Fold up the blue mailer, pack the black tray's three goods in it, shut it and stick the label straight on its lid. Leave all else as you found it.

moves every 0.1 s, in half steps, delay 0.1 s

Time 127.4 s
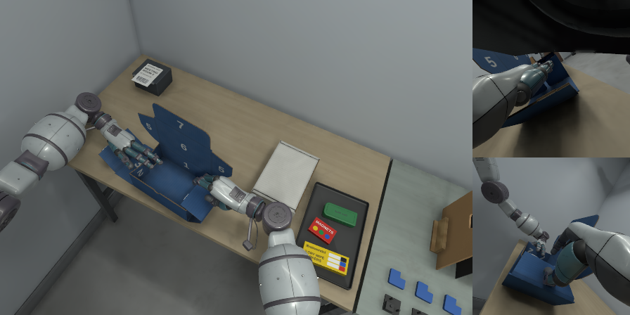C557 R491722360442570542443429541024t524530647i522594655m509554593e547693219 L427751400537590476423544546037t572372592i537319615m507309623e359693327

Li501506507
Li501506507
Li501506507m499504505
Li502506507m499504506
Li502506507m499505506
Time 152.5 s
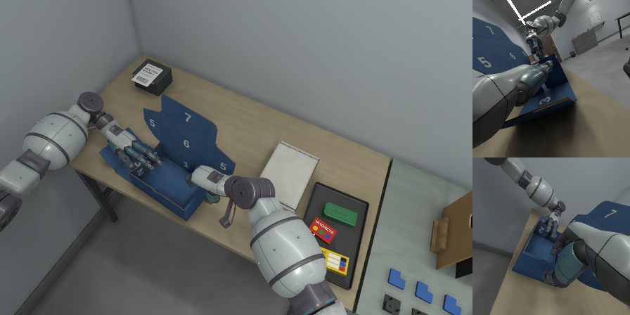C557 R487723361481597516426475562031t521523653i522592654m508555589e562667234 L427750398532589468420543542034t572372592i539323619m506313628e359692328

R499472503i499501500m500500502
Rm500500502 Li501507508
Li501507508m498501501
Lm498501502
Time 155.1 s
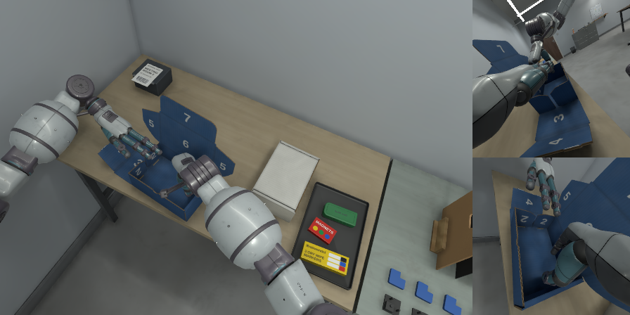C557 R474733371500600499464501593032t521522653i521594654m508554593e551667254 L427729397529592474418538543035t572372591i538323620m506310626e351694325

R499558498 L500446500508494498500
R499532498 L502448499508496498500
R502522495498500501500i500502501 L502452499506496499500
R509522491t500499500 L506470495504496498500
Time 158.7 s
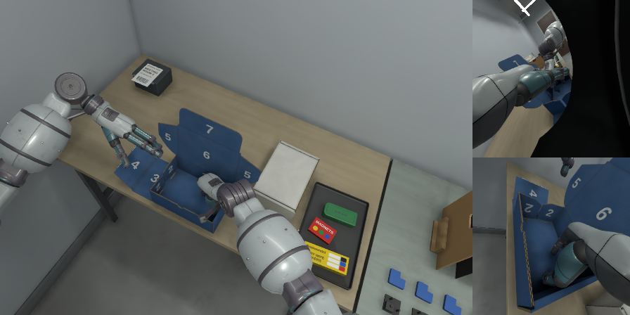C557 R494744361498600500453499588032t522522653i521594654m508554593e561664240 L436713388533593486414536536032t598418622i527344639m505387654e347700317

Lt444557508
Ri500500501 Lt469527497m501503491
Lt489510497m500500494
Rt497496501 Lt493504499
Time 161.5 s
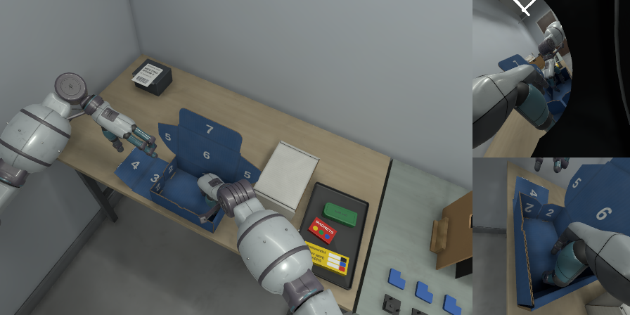C557 R494744361499600500453499588031t522523653i521595654m509554586e561664240 L436713388533593486414536536111t522514652i522370652m506394644e347700317

R504538498 L504598503495500491500m500495503
Rt499503500 L533586490497500495500m500495503
R503538496i500497501m500500499 L556566478m500495503
L562542473m501495503
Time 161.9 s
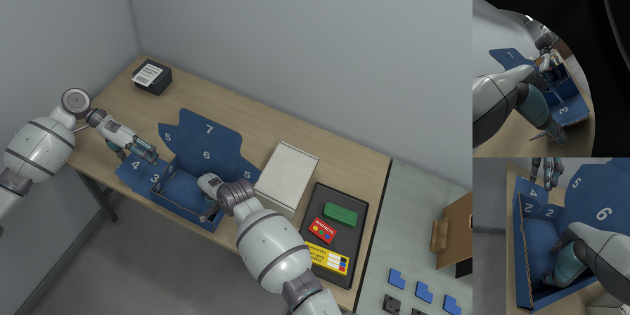C557 R494744362499600500453499588032t522522653i522593654m509554587e560664241 L437729388538591483416542535115t522514652i522370652m505387648e349704312

L559518474m501495502
Rt499504500i500499500 L546498481m501495502
Rt499503500m500500501 L534478487m501494502
Rt499502500i500501500m500500502 L527464491499500498500m501494502
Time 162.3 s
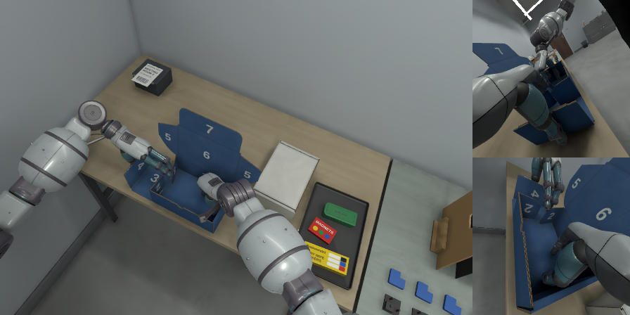C557 R494743362498600501453499588032t522521653i522592655m509554586e560664241 L448733382538591483416541535118t522515652i522370652m506381651e354707310

L530450489497500495500m500494502
Rm500500502 L537442485495500491500m500494501
Rm500500502 L548438480493500486500m500494501
Rt499502500m500500502 L557442475491500482500
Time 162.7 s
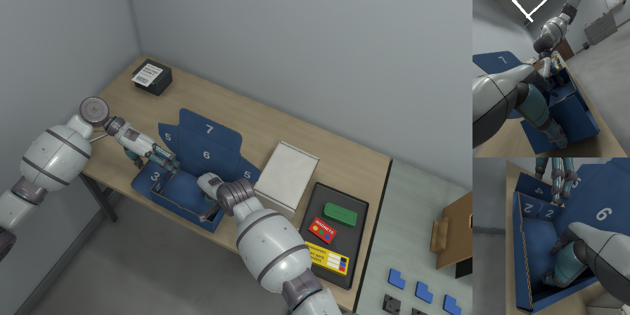C557 R494744362499600500453499588032t522521653i522592654m509554588e560664241 L453723379540590483417544535119t521518650i522370652m505374654e356707310

Rm500500502 L561454474489500479500
L557468475490500480500
L540486486493500486500
L519498497
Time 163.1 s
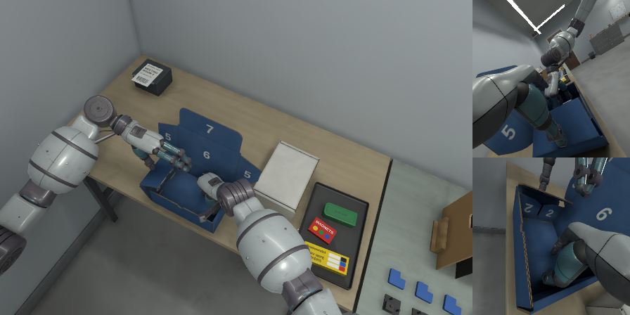C557 R494744362499600500453499588032t522521653i522592654m509554590e560664241 L464712373550584478423555532119t521517651i522370652m505371654e362709308

hold
Rm500500501
hold
hold
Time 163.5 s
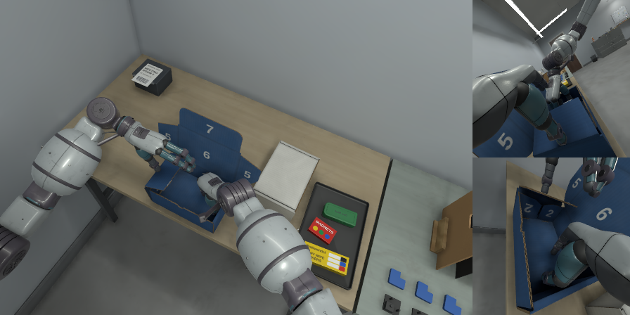C557 R494744362499600500453499588032t522521653i522593654m509554591e560664241 L466711372553582477424557532119t521515652i522370652m505371654e364710307

L464508523497500495500t500491502i499511502m501557481
L427510542495500491500t500488502i499515502m503575439
L400512555495500489500t500486501i499515501
Rm500500499 L401512553495500489500t500488500i500512500
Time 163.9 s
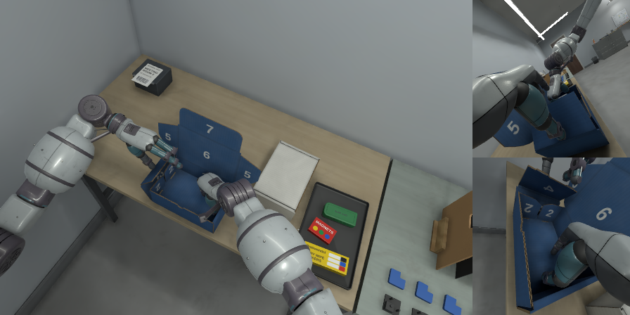C557 R494744362498600500453499588032t522521653i522593654m509554591e560664241 L458712377556580476427560531075t522506653i521383654m507439617e360709307

L401510553495500489500t500489500i500511500
L403510552494500488500t500490500i500511500
Ri500500501 L404510554494500488500t500489500i500511500
Rt499502500 L409510551494500488500t500489500i500511500
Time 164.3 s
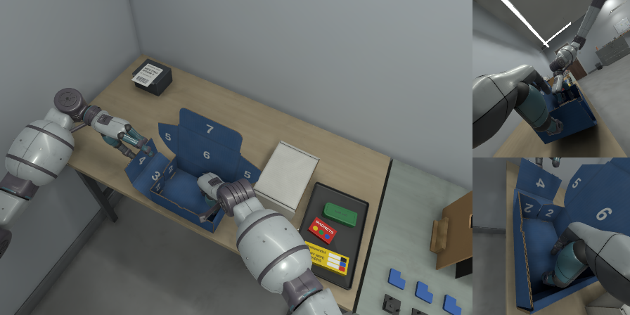C557 R494744362499600500453499588032t522521653i522592654m509554590e560664241 L438712386562574474432568529051t522492653i521397654m508445593e353707310

Rm500500499 L442508536t500490500i500505500
Ri500501500 L478506518t500501500i500501500
L501504506498502501500t500494499i501508499m500500498
Rm500500501 Lt500501500i500501500m500500499
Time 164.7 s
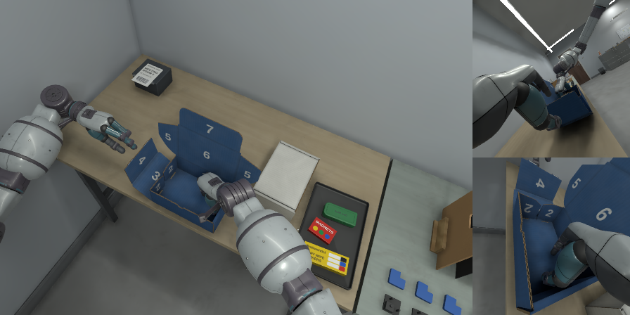C557 R494744362498600500453499588032t522521653i522592654m509554589e560664241 L428713392566570472435571527039t522484653i521404654m508446593e350704313

Lt500496500i500501500
Lt500496500i500502500
Rt499503500i500499501m500500499 Lt501485498i502515498m500500498
Rm500500498 Lt500498500i500499500m500500501
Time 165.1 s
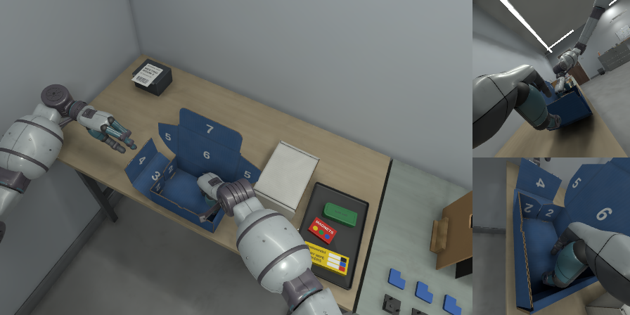C557 R494744362499600500453499588032t522521653i522592654m509554590e560664241 L428713392566570471436572527032t522479653i522408654m508446592e350703313

L502506504i499495501
hold
hold
Rt499502500i500501500
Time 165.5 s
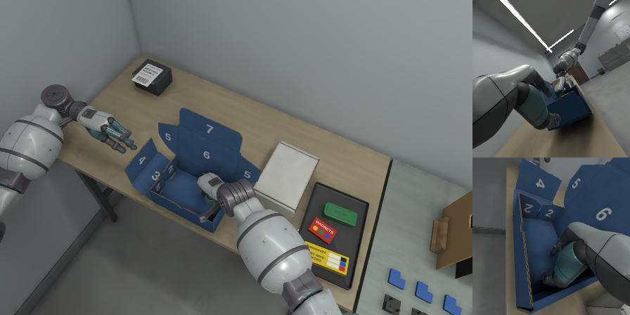C557 R494743362498600501453499588032t522521653i522592654m509554588e560664241 L428713392566570471436571527032t522478653i522406655m508446593e350704313

Rm500500501
hold
Rm500500502 L494518510
Rm500500501 L480542517500500500500
Rt499503500i500500501 L490560512
Rm500500499 L526564494
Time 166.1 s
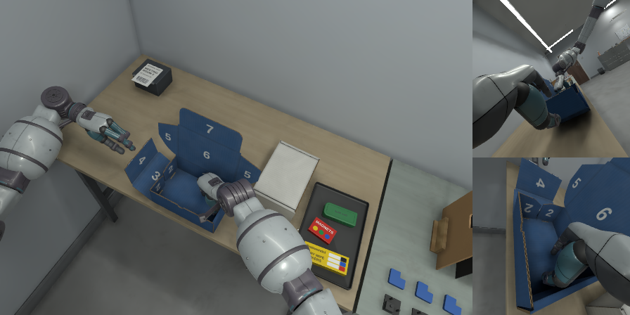C557 R494744362499600500453499588032t522521653i522593654m509554590e560664241 L425718393566570472436572527032t522478653i522406655m508446593e349703314

L563552474
L582528463
Rt499503500 L587508460
Rt499502500i500501500 L584500462
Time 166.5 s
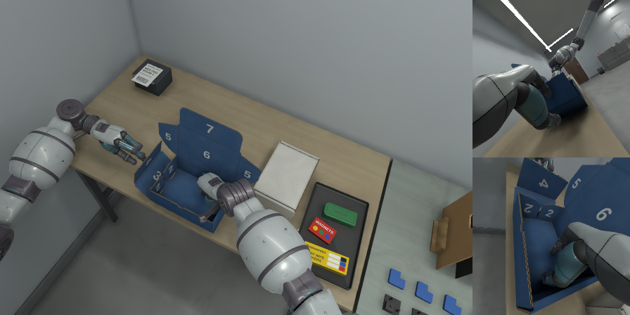C557 R494743362498600501453499588032t522521653i522592654m509554589e560664241 L437725387566570471436572527032t522478653i522406655m508446593e354707310

Rm500500501 L578498465
L575498466
L568502470501500502500
Rt499503500i500500501 L557508475503500505500
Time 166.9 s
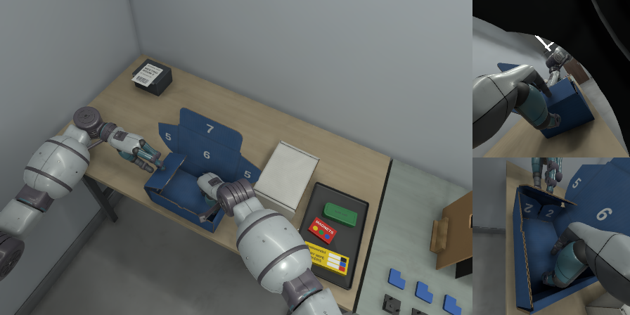C557 R494744362499600500453499588032t522521653i522592654m509554590e560664241 L452724379565570472435571527032t522478653i521406655m508446593e361711305

Rm500500499 L542512485505500515500
L529512492511500526500
L519510497515498533500
L517512498516498537500
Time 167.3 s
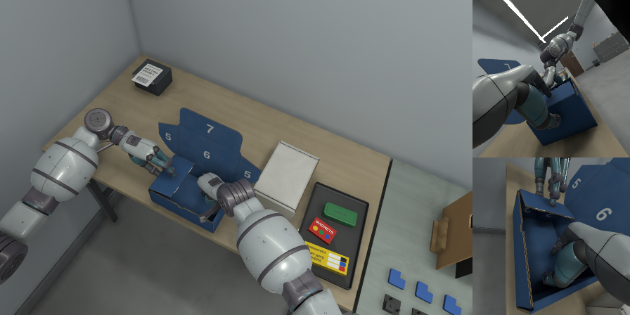C557 R494743362498600501453499588032t522521653i522592654m509554589e560664241 L459726376556579476427561531033t522479653i522406655m508446593e362712304

Rt499502500i500501500 L517514498515500537500
Rm500500501 L515514499515500537500t500499500i500500499
L513514500515500537500
L515514499515500537500
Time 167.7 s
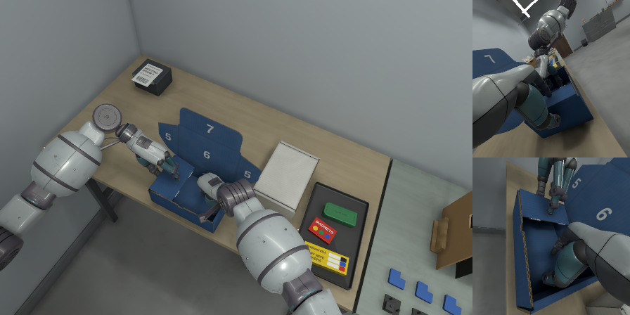C557 R494744362498600500453499588032t522521653i522592654m509554589e560664241 L461728375533593486414536536033t522479653i522406654m508446593e360709308

Rt499503500i500500501 L515512499515500537500t499498500
Ri500499501m500500499 L515516499516500537500
L512514501513500529500t500494499i500503500m500500499
Lt501493499i501504500m500500496
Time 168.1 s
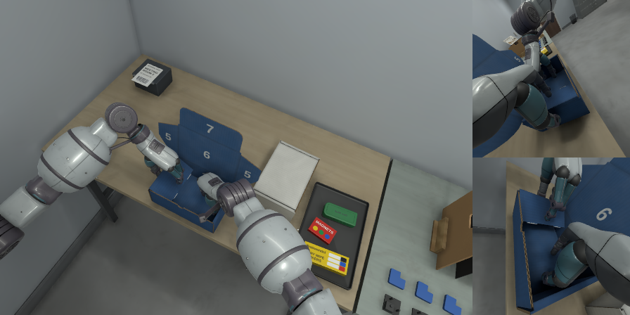C557 R494744362498600501453499588032t522521653i522592654m509554589e560664241 L462731375508600497408509539033t521479653i522406654m508446593e360705314

hold
Rt499502500i500501500 Lt501493499i501504500m500500496
L504504503t500492499i500505500m500500496
Rm500500501 Lt500491499i500506500m500500496
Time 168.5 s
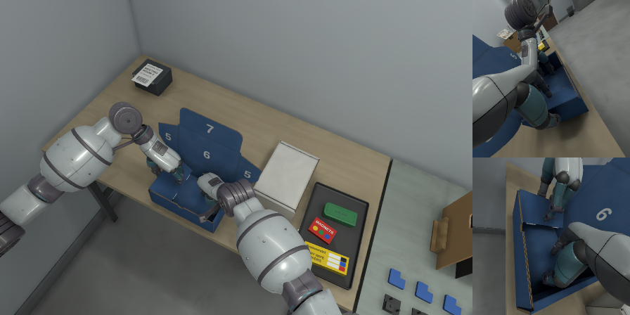C557 R494744362498600501453499588032t522521653i522592654m509554589e560664241 L462731375504600498408505539030t522478653i522408654m508446588e360704315

Lt501490499m500500496
Rt499503500i500500501 L505504504500502500500t502487499i501507499m500500499
Rt499504500i500499500m500500499 L503504505t502485498i501507499
L501504506t501484498i501508499
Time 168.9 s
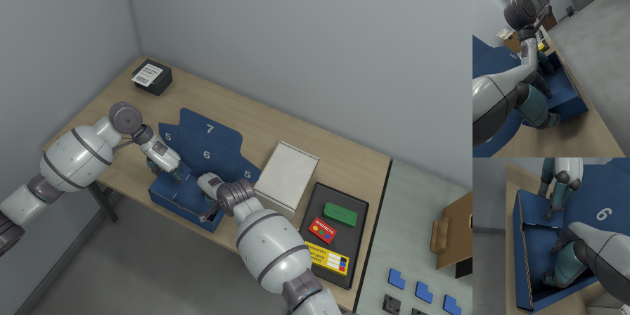C557 R494744362499600500453499588032t522521653i522592654m509554590e560664241 L462731375504600499408504540027t522476653i522413654m508446585e360704316

L500504504i501507499
Rt499503500 L498504505t501483497i501508498
Rm500500499 L498504505t501482497i501509499
Rt499504500 L498504505t501482496i501509498
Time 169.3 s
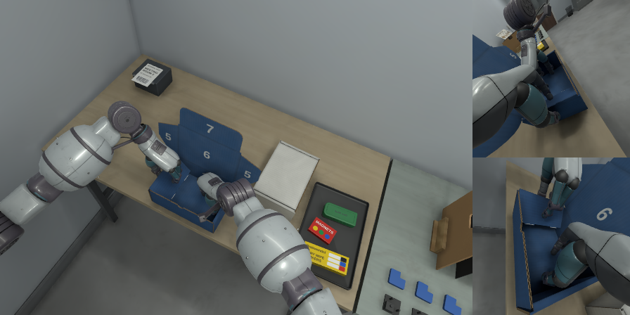C557 R494744362499600500453499588032t522521653i522592654m509554589e560664241 L461731376504600499408504540019t522471653i523418653m508446585e360703316

Rm500500498 L500504504t501482496i501509498m500500499
L500504504t501481496i501510498
L500502504t501482496i501509498
L500502504t501481495i501509498
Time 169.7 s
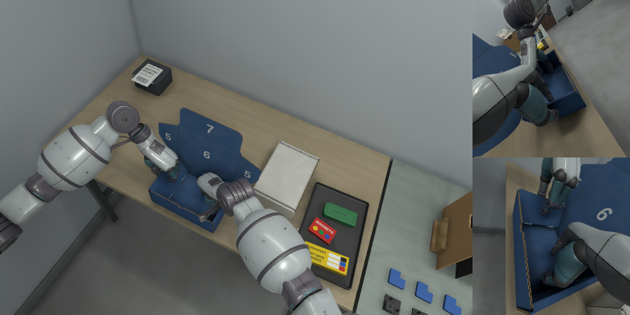C557 R494744362499600500453499588032t522521653i522592654m509554587e560664241 L459731376504600499408504540010t522465652i524424652m509446584e359703316

L500502504t502480494i502510497m500500499
L500502504t502480494i502511497
L500502504t502480495i502511497
Lt502480494i502513496m500499499
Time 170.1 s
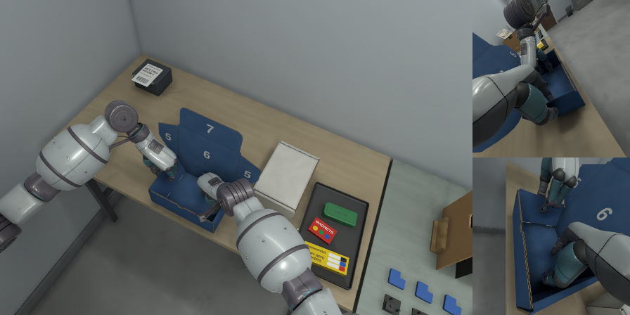C557 R494744362499600500453499588032t522521653i522592654m509554587e560664241 L458732377504600499408504540005t522461652i525426653m509446583e358703316

Rt499505500i500498501m500501499 L502502504t502479494i502515495
Lt503478493i503518494
Lt503477493i503519494m500500499
Rt499504499i500499500 Lt503476492i503520493
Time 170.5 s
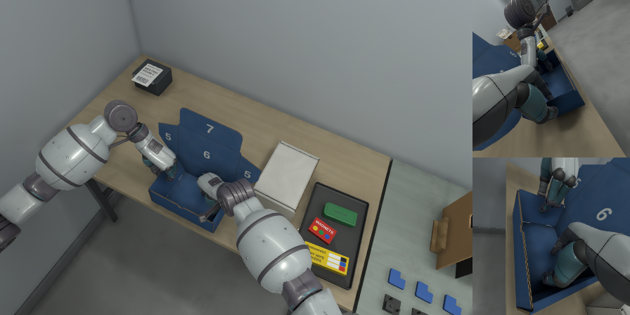C557 R494743362498600500453499588032t522521653i522592654m509555586e560664241 L458731377504600499408504540003t522459652i525426653m509445582e358703316

Rt499503500m500500501 Lt503475491i503521492m500500499
Ri500501500 L504504503
Rm500499502 L504508503t504474490i504522491m500500499
Ri500499500 L504514503
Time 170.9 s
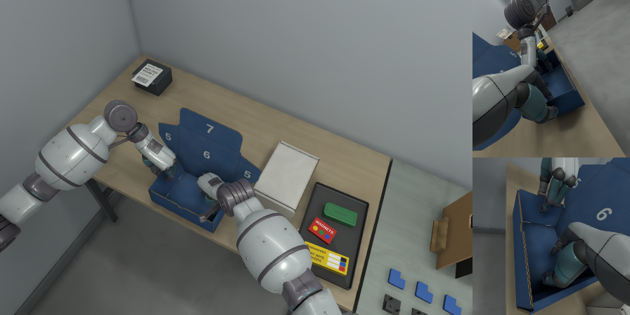C557 R494744362499600500453499588032t522521653i522592654m509555586e560664241 L458731377504600499408504540003t522459652i524426653m509445581e358703316

Rm500500501 L504520503t504472489i504524490m500500498
Ri500499501 L505524502
L505530502t505472489i505525489
L505534502t503472489i505526489
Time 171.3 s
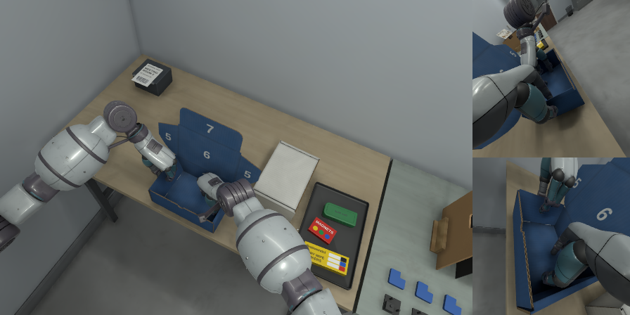C557 R494744362499600500453499588032t522521653i522592654m509554588e560664241 L458732377504600499408504540001t522457652i524427653m509445579e358703316

L505538502
Ri500501500m500500501 L505544497
R504538495t500502500 L506544495
Rm500500502 L506544495
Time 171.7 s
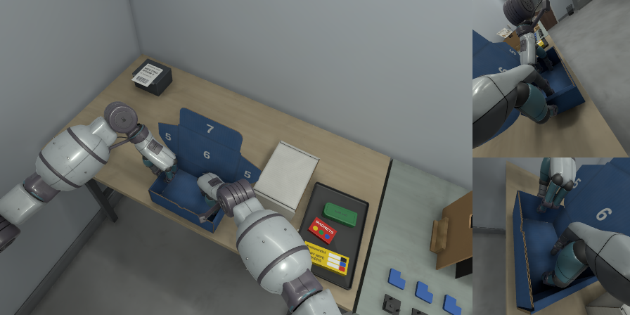C557 R494744362499600500453499588032t522521653i522592654m509554588e560664241 L458734378504600499408504539000t524455651i532432652m509445579e358703316

hold
Li497518492m500499499
hold
Rt500502500i500499500
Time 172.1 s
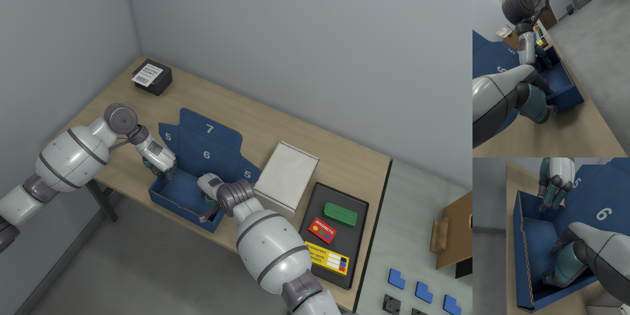C557 R494744361499600500453499588032t522522653i522593654m509554590e560664241 L457735377504600499408504539000t522455651i529433651m509444579e358703315

Rm500500499
Rt500503500i500498500
Rt500504500i501496500m500500497
Rt500506500i501494500m500500496 L505536502494502492500
Rm500500496 L502536504487502480500
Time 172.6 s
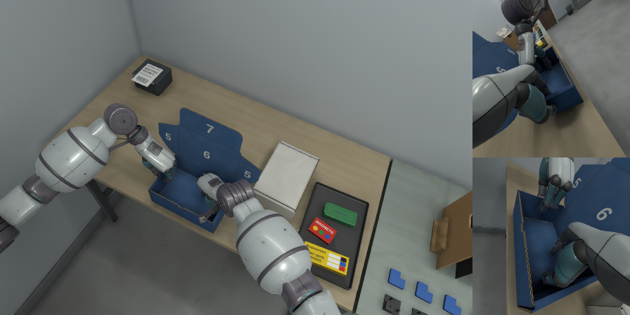C557 R494744361499600500453499588032t522522653i522594654m509554588e560664241 L457735377504600499408504539000t520455651i527433651m509444578e358704315

Rm500500496 L498538505485500470500
Rt500505499i501495500m500500497 L495538507483500466500
Rt500503500i501497500 L496544506485500471500
Ri500497500m500500501 L500554504
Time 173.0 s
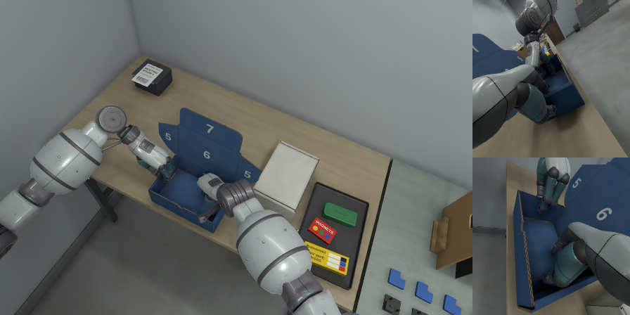C557 R494744361499600500453499588031t522523653i522594654m509555583e560664241 L457734377523597490411525538000t520454650i526432652m509443579e356706312

Rt500502500i500498500m500500502 L504560503
Rm500500503
hold
Rt500502500i501496500
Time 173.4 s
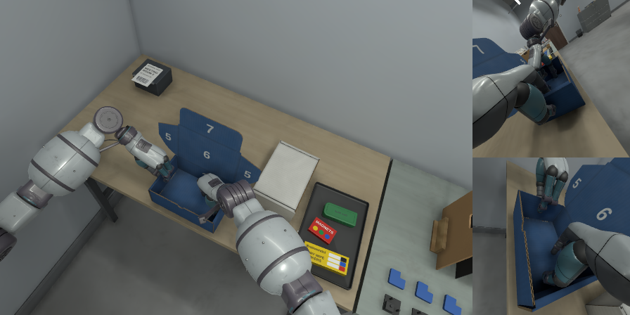C557 R494744361499600501453499588031t522523653i521594654m509554585e560664241 L457735378527596490412529538000t520453650i527431652m508441579e356707310

Rt500504500i501495500
Ri501494500m500500498
Lt504478492i502520491
Ri501495500m500500497 L505564504495500498500t503484495i501515494
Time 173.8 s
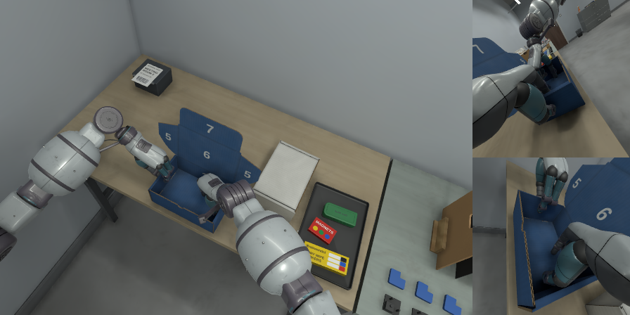C557 R494744361499600501453499588031t522523653i521594654m509555585e560664241 L456735378527596490412529538000t520453650i526431652m508441579e356707310

L505572504t503487497i501511496
Rt500503500i500496500m500501500 L506572504t503490498i501509497
Rt500502500i500496500m500500501 Lt503491498i501508497m500503500
Rt500501500i500497500m500500503 Lt503492499i500506498
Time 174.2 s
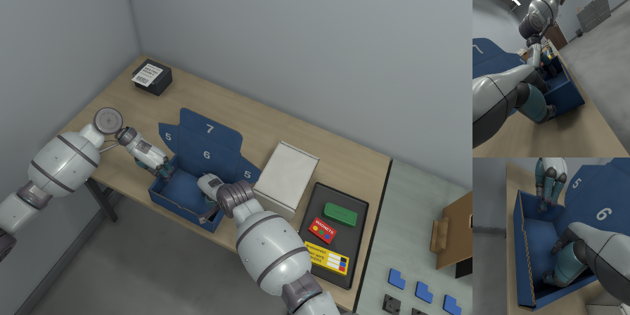C557 R494744361499600501453499588031t521524653i521595654m509555583e560665241 L457736378528596491413529539000t520454650i525430653m508441579e356707310

Rm500499503 Lt502493499i500505498
Rt500500501i500498500m500500503 Lm500503500
Rm500500503 Li500504498
Lt502493498i500503499
Rt500499500m500500502 L502566504490500503500
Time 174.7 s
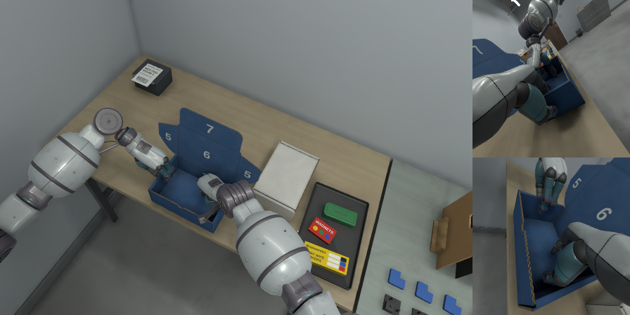C557 R494743361499600500453499588030t521524653i521595654m509554588e560665241 L457736378529595492413530539000t521456651i525431652m508441578e356707310

Rm500500502
Ri500498500
hold
Rt500499500m500500501 L502560504t501496499i500501499m500501500
Rt500498500i500500501m500500502 L503546505t500499500i500501500m500500501
Rt500496500i500502500m500500503 L503530505t500501500i500499500
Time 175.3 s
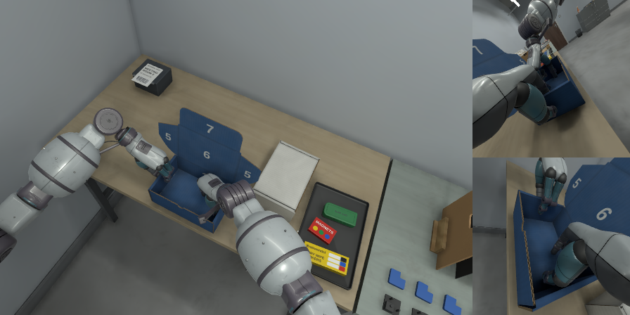C557 R494744361499600501453499588031t522523653i521595654m509554590e560665241 L457736378529595492413530539000t521457651i525430652m508441578e356707310

Rt500496500 L503516505
Rt500496500i500504500 L504508507t501501500i500499500
Rt500496501i500505501 Li500498500
Rt499496501i500507501 L503502505t500505500i499494500m500501502
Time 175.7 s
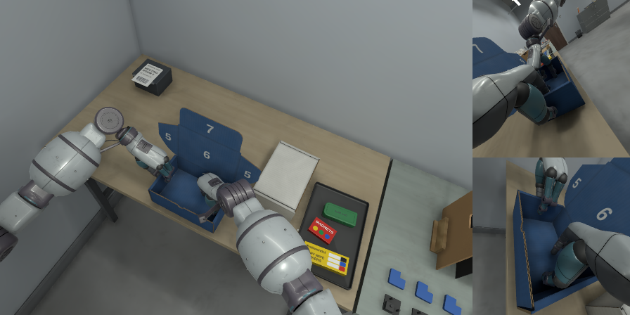C557 R494744362499600500453499588032t522521653i522593654m509554593e561665241 L457735378528596489413530539003t520458651i525429652m508441579e356707310

L501488502498498501500t500512501i498487501m500501505
Rt498495501i499509502 L501462502502496508500t500517501i497484502m500504507
Rt497495501i498509502 L502434499506494517500t501516502i498483502m500505508e497482520
R503518492t497494501i498510502 L502418499507490523500t500511501i498487501m500503506e495478525
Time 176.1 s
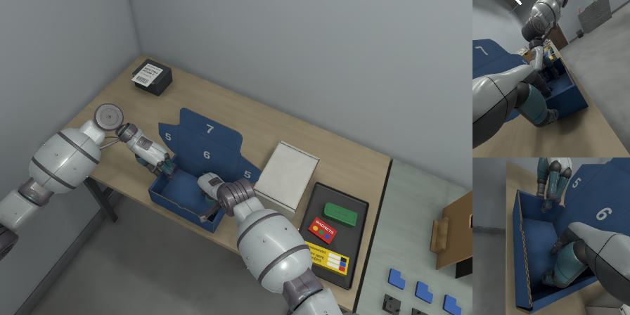C557 R494744362499600500453499588032t523521653i523593654m509554593e560664241 L457731378526596490412528537018t521469652i523417653m508443584e356706312

R503478492i498512500 L495428496507484523500m500500506
R499436494497502499500t498496500i498511500 L485450497504476521500t500502500
R496398497t500500499i500501499e522454500 L476472497500470513500i500499500m500499503
R499396489499502498500t501503499i501495499e523450497 L470490495499464507500
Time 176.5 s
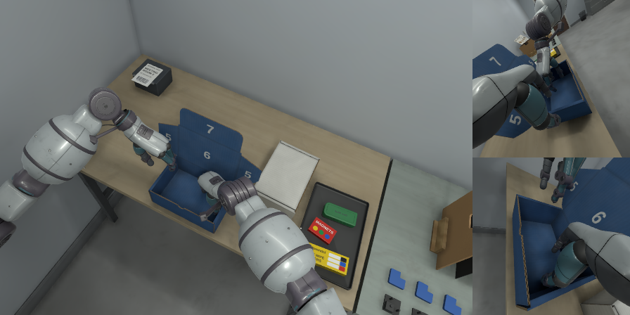C557 R495737361499600500453500588043t520515654i521603655m509554593e563662240 L456715378512599498405512529034t521479653i521405654m508446591e354702316

R512408480497504499500e527454486 L469504491497462504500m500500501
R535428467498508501500i501496500e531462464 L468504494497462504500
R563458452496510502500i500498500e536468439 L467504497498462505500
R584486439496512502500e537476418 L469506496498462505500
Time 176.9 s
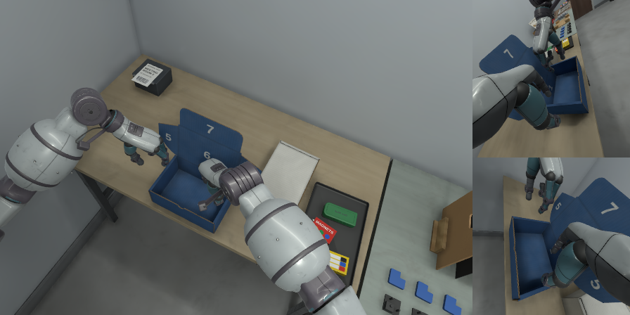C557 R498716358500600501456500590038t521518653i522598654m509554593e568652236 L450712378508600499400508503034t521480653i521405654m509446593e347705311

R592500433498514501500e535480410 L469504496498462505500
R589504432498514501500e532480409 L468502494498462505500
R588502435498514501500e529476411 L466500495498462505500
R589502437498514501500 L467500497498462505500
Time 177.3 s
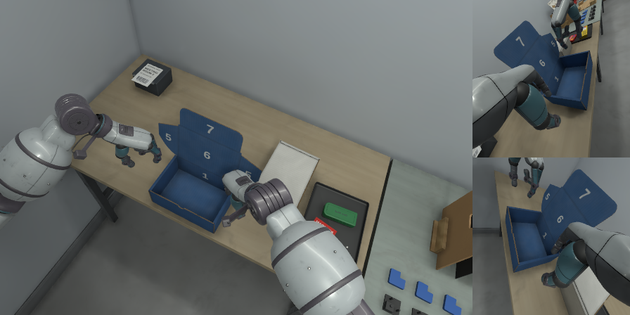C557 R515713346500600500464500593037t521518653i521597654m509554593e576647219 L443711377505600500403505476034t521480653i521405654m509446593e342707305

R590500434498514501500 L467502497498462505500
R590502434498514501500 L469502496498462505500
R590500434498514501500 L469500496498462505500
R574502447498512501500 L474500498498468505500
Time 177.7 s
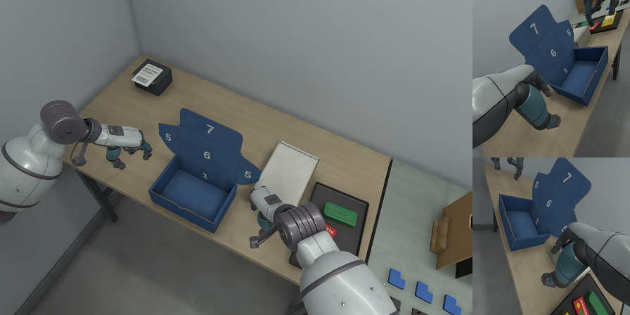C557 R534712333499600500474500596037t521518653i521597654m509554593e580641201 L436710377502600500413502451034t521480653i521405654m509446593e339710300

R541504470 L486504498500482504500
L496506500
hold
hold
